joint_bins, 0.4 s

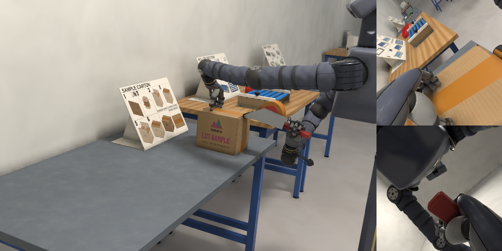R joints 38 18 -105 76 27 101 -4, 263 56 966, -4 87 50, -21 -49 84, 0, tips 14 48 119, 20 36 75, 5 35 76, -9 30 73, -26 51 94. L joints 79 2 -70 29 103 -75 -70, 668 -4 971, 1 -1 -100, 1 100 -1, 70, tips 15 -4 124, 21 -89 125, 4 -89 125, -13 -90 122, -28 -91 108. Torso joints 725. Base. Camera -220 1860 1446, 47 -84 -27, -86 -50 7

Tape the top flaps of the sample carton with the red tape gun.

127 127 128 125 127 130 128 0 128 128 128 128 128 128 128 128 128 128 128 128 128 129 128 128 127 128 126 128 127 128 189 129 128 128 128 128 128 128 128 128 128 128 128 128 128 128 128 128 128 128
